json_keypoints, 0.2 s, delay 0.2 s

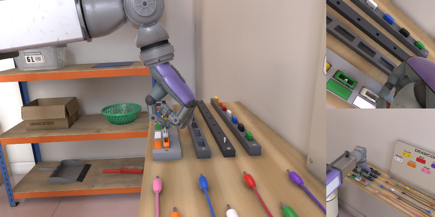R 629 223 31, -38 -9 -92, 91 13 -39, 0, tips 18 40 103, 20 53 102, 7 34 79, -8 29 71, -18 31 64. Base. Camera 740 -242 212, -22 94 -28, 98 21 -5
{"arm": {"points": [675.5, 233.5, 140.9, 620.3, 221.7, 34.5, 638.5, 224.3, 26.7], "thumb": [17.8, 40.2, 103.2], "index": [19.7, 53.3, 102.1], "middle": [6.8, 33.7, 78.8], "ring": [-7.9, 29.4, 70.5], "little": [-17.6, 31.3, 63.6]}, "base": [0.0, 0.0, 0.000]}

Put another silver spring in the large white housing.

{"arm": {"points": [674.2, 241.5, 136.7, 619.0, 229.8, 30.3, 637.2, 232.3, 22.5], "thumb": [17.9, 42.0, 102.2], "index": [19.6, 52.5, 101.7], "middle": [6.8, 33.7, 79.2], "ring": [-8.2, 29.3, 69.6], "little": [-16.9, 31.7, 64.9]}, "base": [0.1, 0.0, 0.000]}
